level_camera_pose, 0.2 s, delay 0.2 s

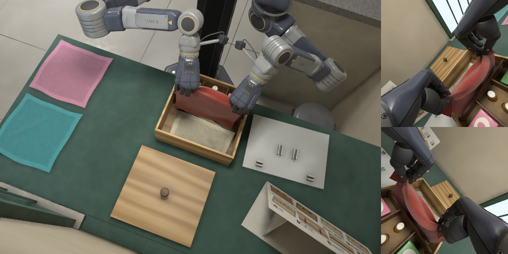R 62 915 485, 0 100 0, 1 0 -100, 2, tips 17 31 123, 21 47 125, 3 47 125, -13 47 122, -28 49 109. L 210 915 433, 0 100 0, 64 0 77, 0, tips 16 -33 124, 22 -48 125, 3 -45 124, -12 -47 122, -28 -49 109. Base. Camera 1130, 6 93 36, 100 -7 0
R515729371500600500501500400002t500500500i500500500m500500500r500500500l500500500 L552729358500600500564500577000t500500500i500500500m500500500r500500500l500500500 B500500500

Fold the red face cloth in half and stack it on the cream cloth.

R513732365500600500501500400000t502535485i496480490m502490494 L550732352t504463482i497520489m503508495r500499500
